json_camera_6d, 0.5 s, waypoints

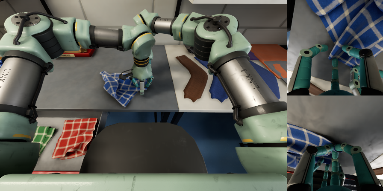R -2 -122 601, -1 74 67, 96 20 -20, 3, tips 0 -11 143, 8 3 142, -8 5 142. L -9 -42 546, 0 59 80, -88 -38 28, 43, tips 0 30 147, 26 -15 147, -26 -15 147. Base. Head 0 52. Camera 1202, 0 -62 -79
{"right": {"position": [-0.002, -0.122, 0.601], "rotation": [0.285, -0.638, 0.715, 0.958, 0.201, -0.202], "gripper": 0.003, "thumb": [0.000, -0.011, 0.143], "index": [0.008, 0.003, 0.142], "middle": [-0.008, 0.005, 0.142]}, "left": {"position": [-0.009, -0.042, 0.546], "rotation": [-0.474, 0.708, -0.524, -0.880, -0.382, 0.281], "gripper": 0.043, "thumb": [0.000, 0.030, 0.147], "index": [0.026, -0.015, 0.147], "middle": [-0.026, -0.015, 0.147]}, "base": [0.000, 0.000, 0.000], "head": [-0.001, 0.902]}

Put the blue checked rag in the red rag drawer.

{"right": {"position": [-0.002, -0.122, 0.601], "rotation": [0.285, -0.638, 0.715, 0.958, 0.201, -0.202], "gripper": 0.016, "thumb": [0.000, 0.009, 0.131], "index": [-0.016, -0.010, 0.122], "middle": [0.017, -0.009, 0.122]}, "left": {"position": [-0.009, -0.037, 0.551], "rotation": [-0.474, 0.708, -0.524, -0.880, -0.382, 0.281], "gripper": 0.043, "thumb": [0.000, 0.030, 0.147], "index": [0.026, -0.015, 0.147], "middle": [-0.026, -0.015, 0.147]}, "base": [0.000, 0.000, 0.000], "head": [0.000, 0.900]}
